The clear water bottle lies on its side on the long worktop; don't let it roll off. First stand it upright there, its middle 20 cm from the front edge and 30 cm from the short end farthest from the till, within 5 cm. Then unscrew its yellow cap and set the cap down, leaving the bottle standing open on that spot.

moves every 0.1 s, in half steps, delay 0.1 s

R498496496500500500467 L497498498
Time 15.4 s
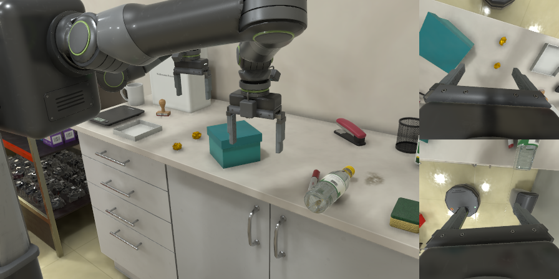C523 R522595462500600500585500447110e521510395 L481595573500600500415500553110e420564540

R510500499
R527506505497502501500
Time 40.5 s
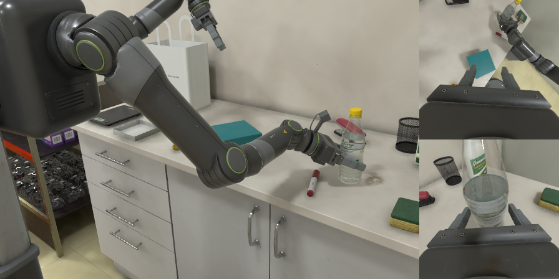C523 R598627501590543504505500400088e500596443 L507552562543584467486470406058e423539551

hold
hold
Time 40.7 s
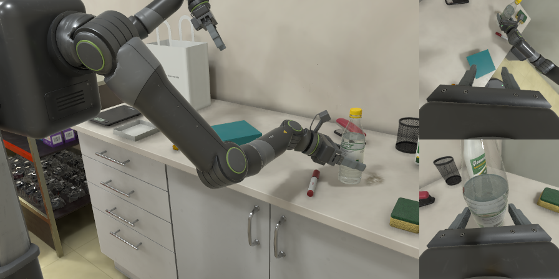C523 R598627501590543504505500400088e500596443 L507552562543584467486470406058e423539551

R479476497499500509500
R461454496499500521500
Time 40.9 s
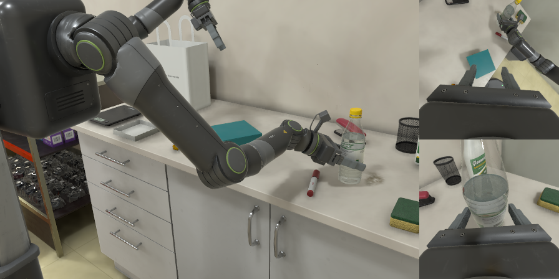C523 R598626501590544504504500400088e500596443 L507552562543584467486470406058e423539551

R461442496498500527500
R470438496497500533500
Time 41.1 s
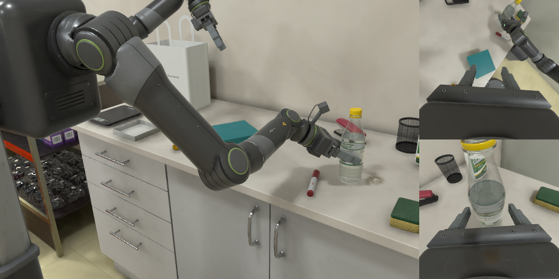C523 R593621501586551504504501400088e501595440 L507552562543584467486470406058e423539551

R480436498498500536500
R487438499498500536500
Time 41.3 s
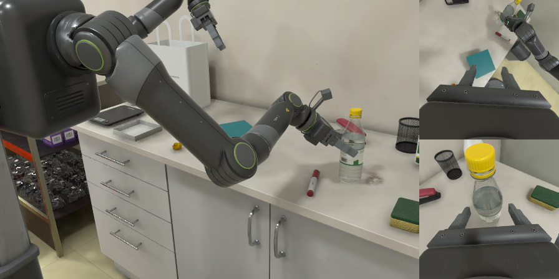C523 R591614500579562504505500400088e505592438 L507552561543584467486470406058e423539551

R489436498498500536500
R489436498498500536500
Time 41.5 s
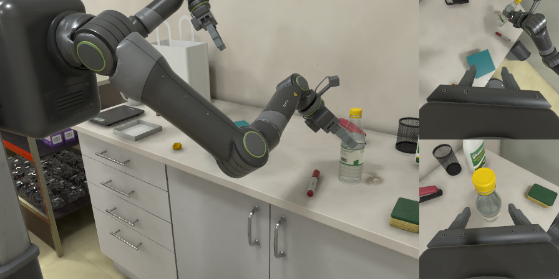C523 R590608500570572503505500400088e511587438 L507553562543584467486470406058e423539551

R490436497498500536500
R490436497499500534500
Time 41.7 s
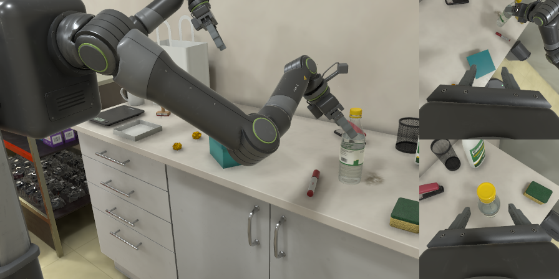C523 R589601500559581503505500400088e517580439 L507552562543584467486470406058e423539551

R492440498499500534500
R497446498498500536497
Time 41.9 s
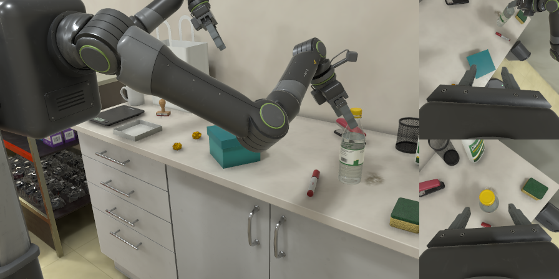C523 R588594500548588502505500400088e522573441 L507552562543584467486470406058e423539551

R501454498498500536500
R505464499499500534500
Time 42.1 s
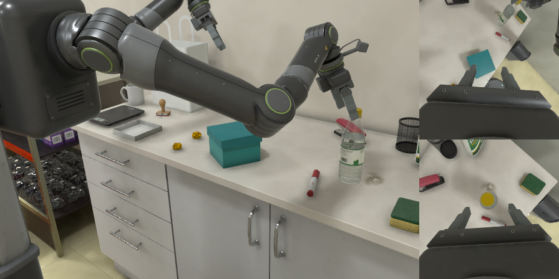C523 R589589500535594501505500400088e526566445 L507552562543584467486471406058e423539551

R512472500500502532500
R514480499500500532500
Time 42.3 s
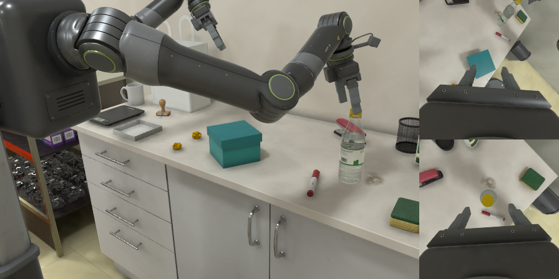C523 R590586500523597501505500400085e528560449 L507552562543584467486470406058e423539551

R513484498499500530497
R510488499498500522500
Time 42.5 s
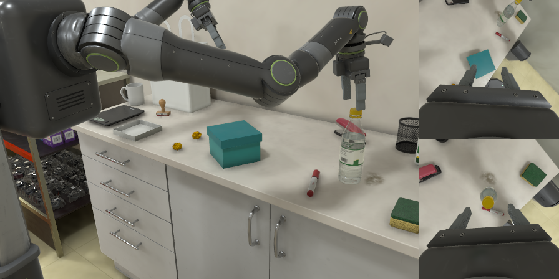C523 R592584500513599501505500400085e530553455 L507552562543584467486471406058e423539551

R503492499499500513497
R497496498499500506500
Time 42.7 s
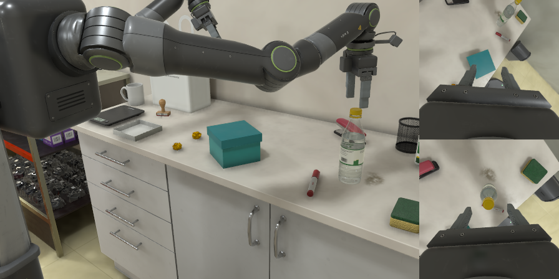C523 R594583501502600501505501400079e531547461 L507552562543584467486470406058e423539551

R495496497499500502497
R495496497
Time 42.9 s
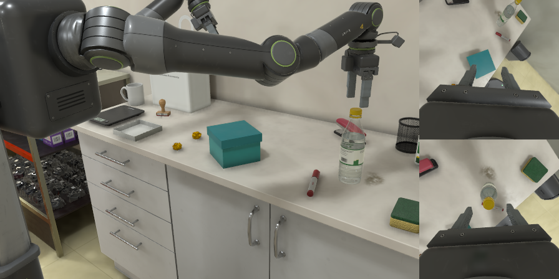C523 R594583501500600500505500400076e531544464 L507552562543584467486470406058e423539551

R495498497501500498497
hold
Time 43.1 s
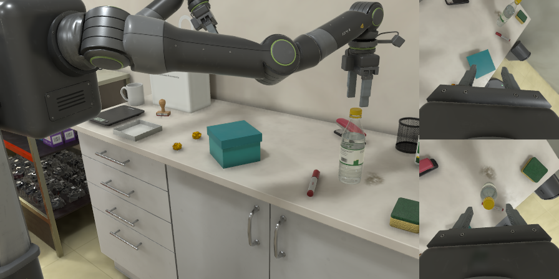C523 R594583501500600500505500400076e531543464 L507552562543584467486470406058e423539551

R495498497500500500497
hold
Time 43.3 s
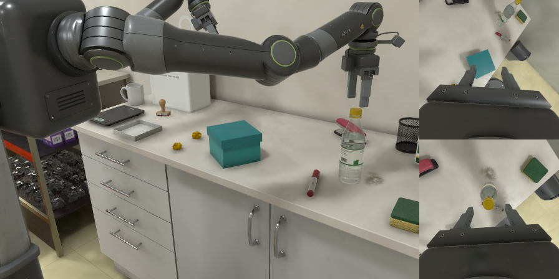C523 R594583500500600500505500400070e531544464 L507552562543584467486470406058e423539551

R492496498500500500497
hold
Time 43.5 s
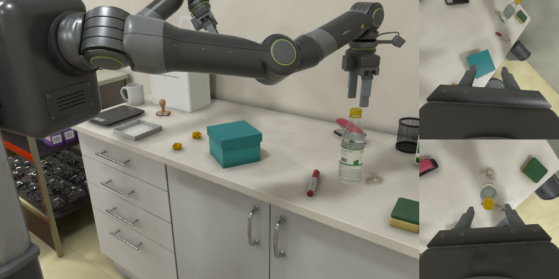C523 R594583500500600500505500400067e531543464 L507552562543584467486470406058e423539551

R492496498501502498497
hold
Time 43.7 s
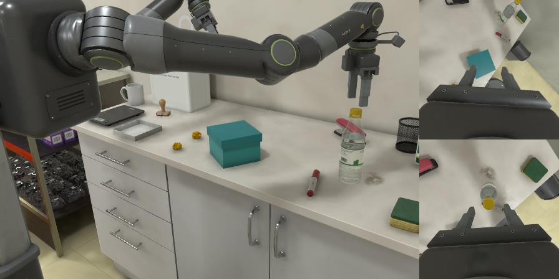C523 R594583500500600500505500400064e531543464 L507552562543584467486470406058e423539551

R495498497500500500493
R494508499
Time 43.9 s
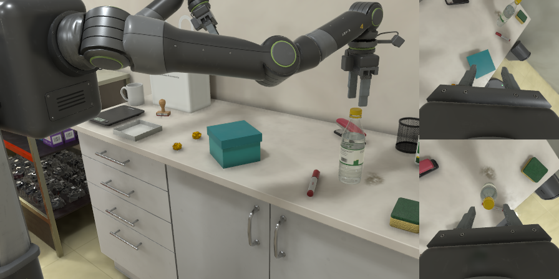C523 R594583500500600500505500400057e531544463 L507552562543584467486470406058e423539551

R492526502498500499497
R492534502
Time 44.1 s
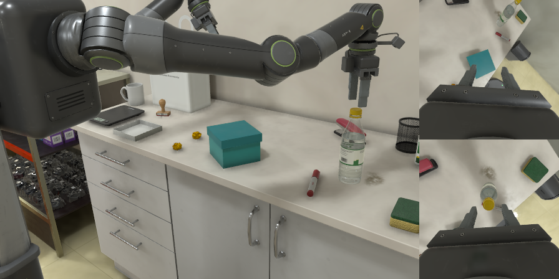C523 R594584501500600500505500400054e531544464 L507552562543584467486470406058e423539551

R491532499
R492520498
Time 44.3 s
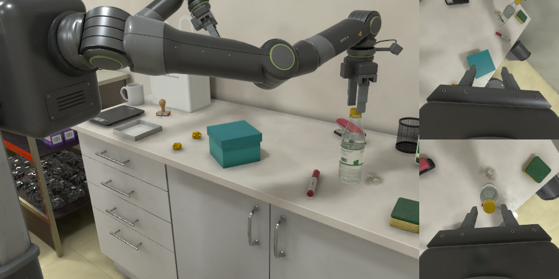C523 R594589501500600499505499400054e531546464 L507552562543584467486470406058e423539551

R493506496
hold
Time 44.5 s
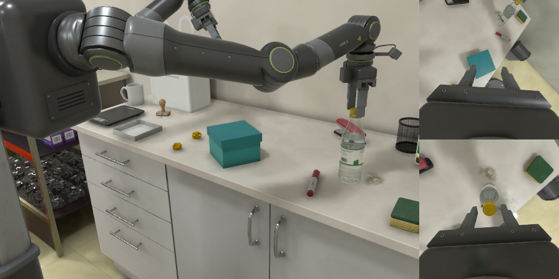C523 R594591501500600499505499400054e530547464 L507552562543584467486470406058e423539551

R495496497501500498493
hold
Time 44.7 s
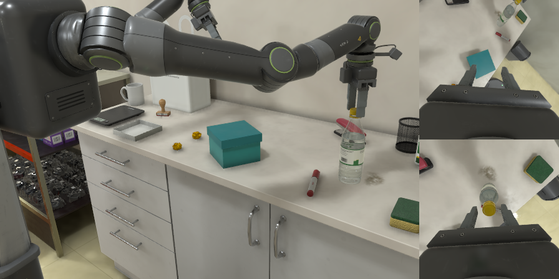C523 R594591501500600500505500400054e530547464 L507552562543584467486470406058e423539551

hold
R494498499500500500493
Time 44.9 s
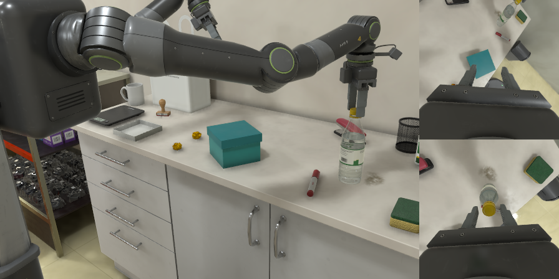C523 R594591501501600500505500400050e530548464 L507552562543584467486470406058e423539551

R492496498500500500493
R492496498500500500493
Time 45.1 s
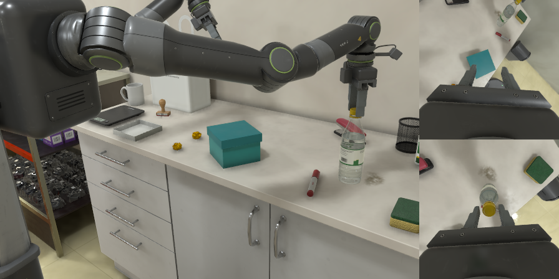C523 R594591501501600500505500400040e530548464 L507552562543584467486470406058e423539551

R492498498500500500493
R494496499500500500493
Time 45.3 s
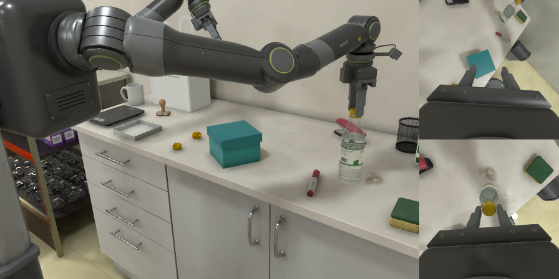C523 R594591501500600500505500400033e530548464 L507552562543584467486470406058e423539551

R494496499500500500493
hold
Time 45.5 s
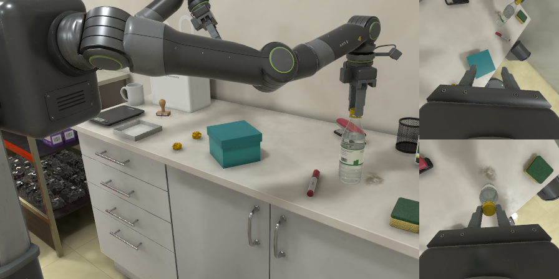C523 R594591501500600499505499400031e530547464 L507552562543584467486470406058e423539551

hold
R493496496501500498493
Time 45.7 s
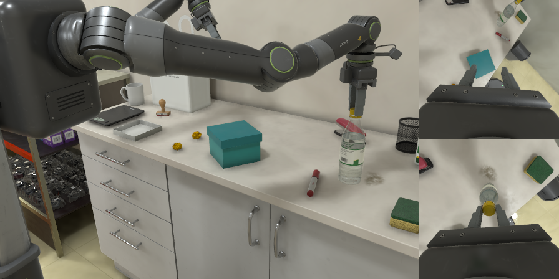C523 R594591501500600499505499400031e530547464 L507552562543584467486470406058e423539551

hold
hold
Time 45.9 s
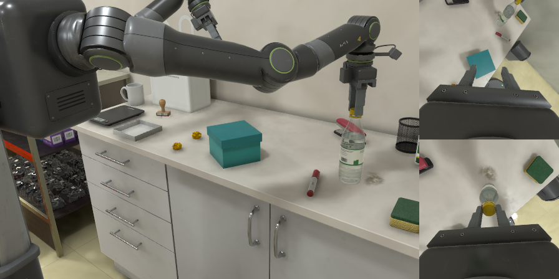C523 R594591501501600499505499400031e530548464 L507552562543584467486470406058e423539551

R494496499
hold
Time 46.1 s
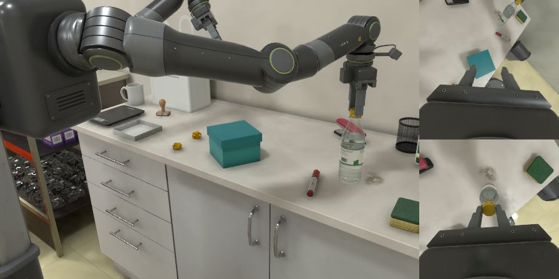C523 R594591501501600500505500400031e530548463 L507552562543584467486470406058e423539551

hold
R492496498
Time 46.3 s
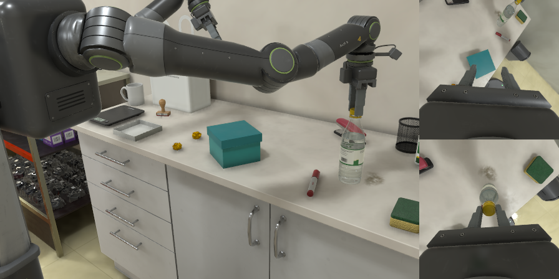C523 R594591501501600500505500400031e530548464 L507552562543584467486470406058e423539551

hold
R492496498
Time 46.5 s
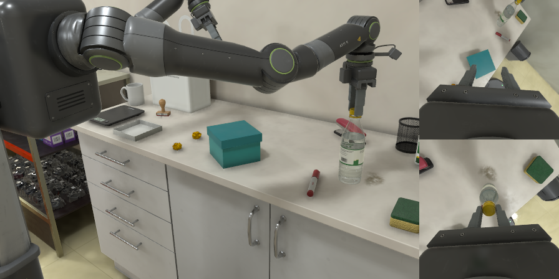C523 R594591501501600500505500400031e530548463 L507552562543584467486470406058e423539551

hold
hold
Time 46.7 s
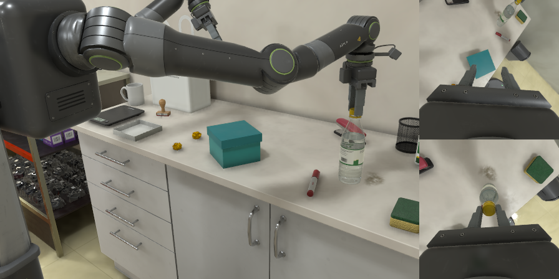C523 R594591501501600500505500400031e530548463 L507552562543584467486470406058e423539551

R494502499
R494508499500494500500
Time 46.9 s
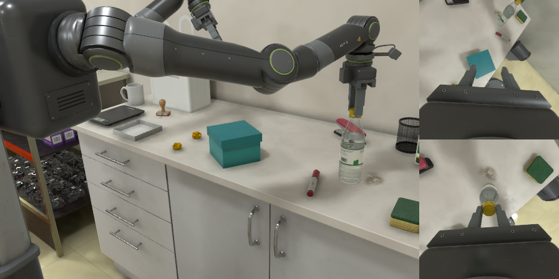C523 R594591501501600500505500400031e530548463 L507552562543584467486470406058e423539551

R492508498500456500500
R494508499500414500500
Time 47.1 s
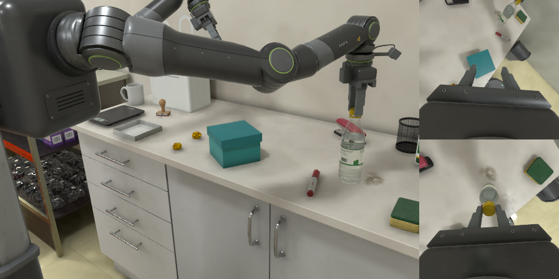C523 R593591501501600500511500401031e530548464 L506552562543584467486471406058e423539551

R494508499499394502500
R494508499499390502500
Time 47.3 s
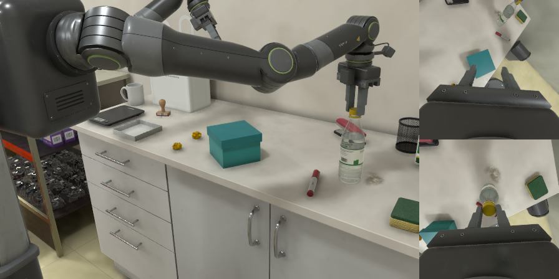C523 R593591501501600500546500411031e530548463 L506552562543584467486470406058e423539551

R494508499499390502500
R492508498499392502500
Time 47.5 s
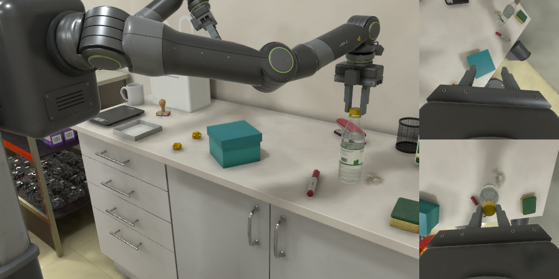C523 R594591501501600500578500437031e530548464 L507552562543584467486470406058e423539551

R492508498498392499500
R492508498498390499500
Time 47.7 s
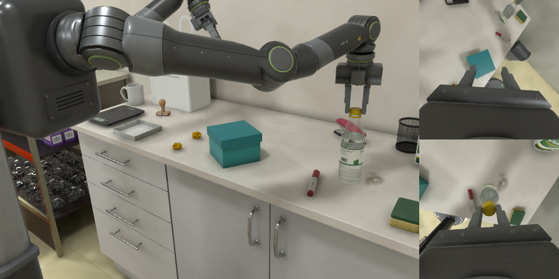C523 R594591501501600500596499473031e530547464 L507552562543584467486470406058e423539551

R492508498499390502500
R494508499499390502500
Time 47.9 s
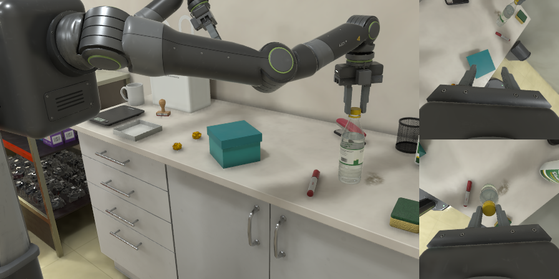C523 R593591501501600500600499504031e530548464 L506552562543584467486470406058e423539551

R494508499498392499500
R492508498498392499500
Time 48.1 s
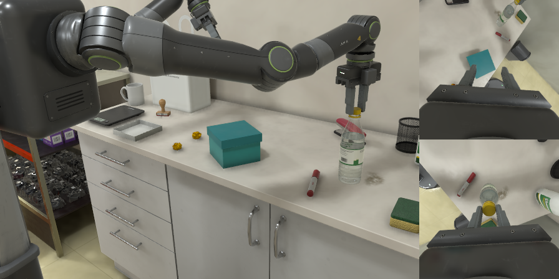C523 R594590501500600500590499543031e530547464 L507552562543584467486470406058e423539551

R493508496499390502500
R493508496499390502500
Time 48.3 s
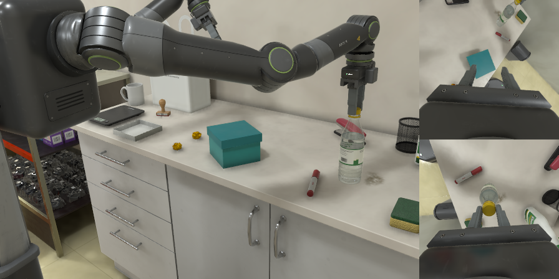C523 R593590501501600500557500582031e530548464 L507552562543584467486470406058e423539551

R494508499498392499500
R492506498498398499500
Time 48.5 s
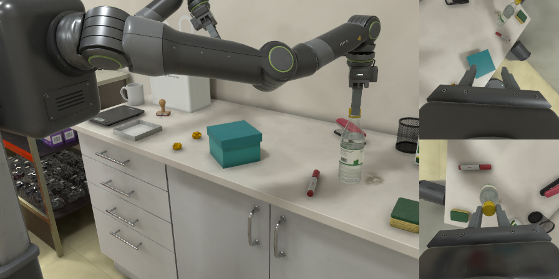C523 R594590501500600500520500598031e530547464 L507552562543584467486470406058e423539551

R493498496500436500500
R493488496500478500500
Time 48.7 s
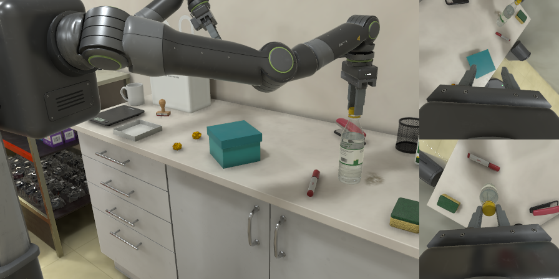C523 R593590501501600500486500599031e530548464 L507552562543584467486470406058e423539551

R495476497
R492468498
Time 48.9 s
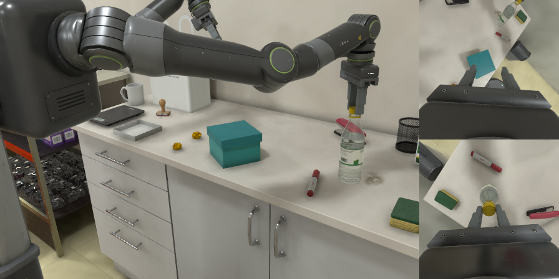C523 R594589501500600500482500598031e530548463 L507553562543584467486470406058e423539551

R491466499
R492470498
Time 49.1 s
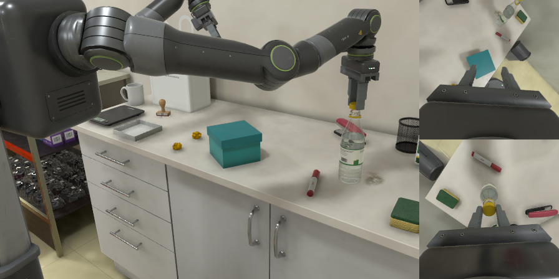C523 R594586501501600500482500598031e531546463 L507552562543584467486470406058e423539551

R493482496
hold
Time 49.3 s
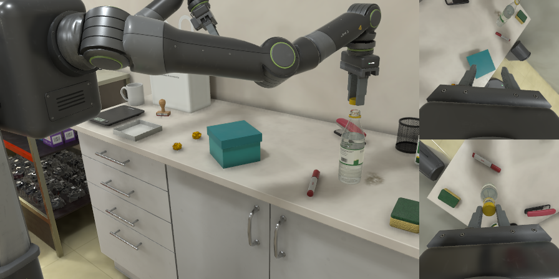C523 R593583501501600500482500598031e531545464 L507552562543584467486470406058e423539551

hold
hold
